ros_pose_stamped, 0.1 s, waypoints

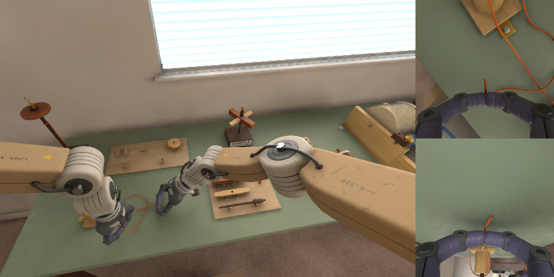R 421 97 13, 3 67 -74, -100 4 0, 0, tips 0 -6 130, 0 5 131. L 348 193 50, 5 7 -100, 83 -56 0, 0, tips 0 7 130, 0 -5 131. Base. Head -12 46. Camera 99 -16 657, 68 -15 -72, -21 -98 0
right_pose: {position: {x: 0.4211, y: 0.0967, z: 0.0130}, orientation: {x: -0.645, y: 0.674, z: 0.247, w: 0.260}}
right_gripper: {position: 0.0000}
right_thumb: {thumb_x: 0.0000, thumb_y: -0.0063, thumb_z: 0.1302}
right_index: {index_x: 0.0000, index_y: 0.0052, index_z: 0.1306}
left_pose: {position: {x: 0.3485, y: 0.1934, z: 0.0500}, orientation: {x: -0.881, y: -0.470, z: -0.040, w: 0.020}}
left_gripper: {position: 0.0000}
left_thumb: {thumb_x: 0.0000, thumb_y: 0.0070, thumb_z: 0.1301}
left_index: {index_x: 0.0000, index_y: -0.0050, index_z: 0.1306}
base: {forward: 0.0000, left: 0.0000, turn_left: 0.000}
head: {pan: -0.210, tilt: 0.804}

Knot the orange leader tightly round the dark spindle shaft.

right_pose: {position: {x: 0.4207, y: 0.0969, z: 0.0128}, orientation: {x: -0.649, y: 0.673, z: 0.244, w: 0.258}}
right_thumb: {thumb_x: 0.0000, thumb_y: 0.0066, thumb_z: 0.1206}
right_index: {index_x: 0.0000, index_y: -0.0147, index_z: 0.1163}
left_pose: {position: {x: 0.3699, y: 0.2018, z: 0.0260}, orientation: {x: -0.984, y: -0.171, z: -0.031, w: 0.041}}
left_gripper: {position: 0.0004}
left_thumb: {thumb_x: 0.0000, thumb_y: -0.0053, thumb_z: 0.1211}
left_index: {index_x: 0.0000, index_y: 0.0149, index_z: 0.1156}
